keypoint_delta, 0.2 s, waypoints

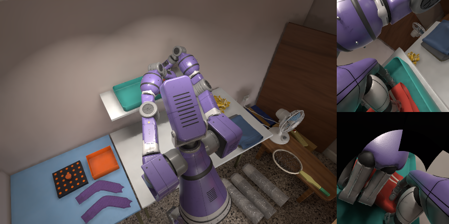R -64 904 1148, -11 97 20, -91 -1 -41, 28, tips 15 26 124, 21 68 125, 4 68 125, -12 68 121. L -20 901 1064, -11 97 20, -87 1 -50, 25, tips 15 -27 124, 21 -67 126, 4 -67 125, -12 -67 121. Base. Camera 1329, -3 74 67, 100 3 0

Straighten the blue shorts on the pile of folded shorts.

R499499500497500498505500502t500500500i500501500m500500500r500500500 L500499500496500498504500502t500500500i500500500m500500500r501499500 B500500500
